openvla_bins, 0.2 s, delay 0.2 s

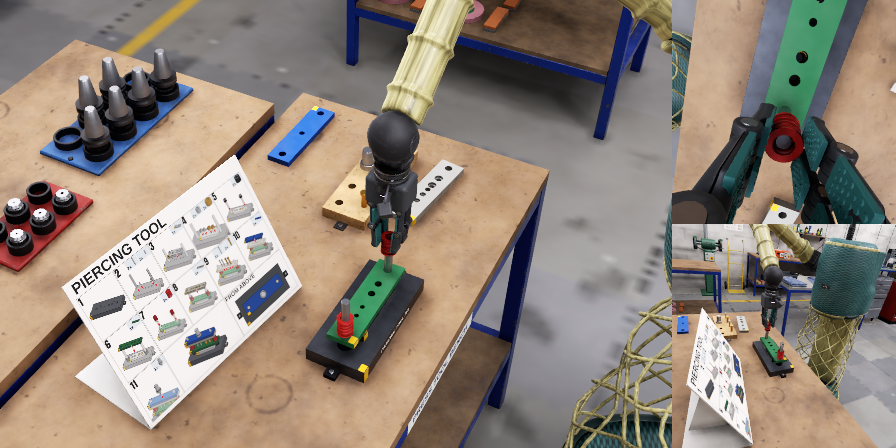R 99 20 1771, 1 73 69, -88 -32 35, 26. Base. Camera 1387, 0 -73 -68

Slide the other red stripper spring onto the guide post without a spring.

128 138 137 128 128 128 1 128 128 128
